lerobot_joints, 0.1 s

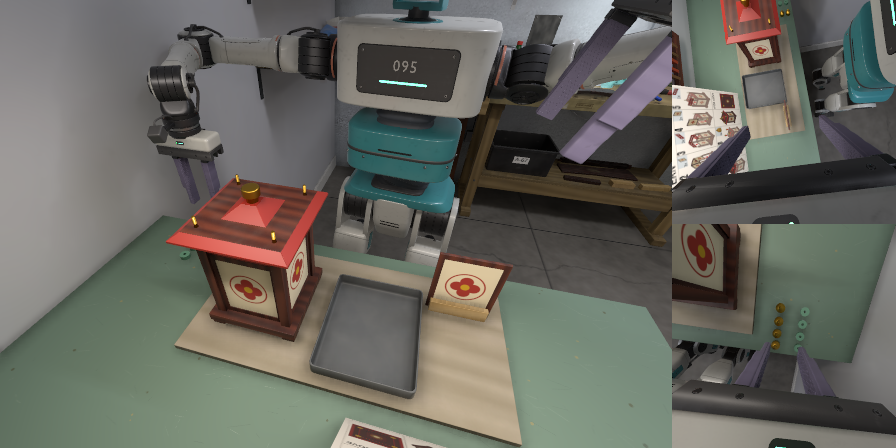R joints 102 81 -103 115 -89 87 28, 378 -392 134, 0 0 -100, 11 -99 0, 50. L joints 132 60 -95 99 -51 103 -36, 386 246 408, 2 -31 -95, -100 -8 0, 128. Torso joints 371. Base. Camera 840 122 552, -73 -28 -62, -37 93 1
{"right_j1.pos": 101.8, "right_j2.pos": 80.9, "right_j3.pos": -103.4, "right_j4.pos": 115.4, "right_j5.pos": -89.2, "right_j6.pos": 87.5, "right_j7.pos": 28.1, "right_grip.pos": 39, "left_j1.pos": 131.7, "left_j2.pos": 59.7, "left_j3.pos": -94.7, "left_j4.pos": 98.7, "left_j5.pos": -50.6, "left_j6.pos": 102.8, "left_j7.pos": -36.4, "left_grip.pos": 100, "t1.pos": 370.9, "forward.pos": 0.0, "left.pos": 0.0, "turn_left.pos": 0.0}

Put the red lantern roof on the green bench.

{"right_j1.pos": 108.6, "right_j2.pos": 74.4, "right_j3.pos": -101.4, "right_j4.pos": 113.8, "right_j5.pos": -82.7, "right_j6.pos": 94.0, "right_j7.pos": 32.9, "right_grip.pos": 39, "left_j1.pos": 131.9, "left_j2.pos": 59.4, "left_j3.pos": -94.5, "left_j4.pos": 98.2, "left_j5.pos": -50.4, "left_j6.pos": 103.1, "left_j7.pos": -36.4, "left_grip.pos": 100, "t1.pos": 368.4, "forward.pos": 0.0, "left.pos": 0.0, "turn_left.pos": 0.0}
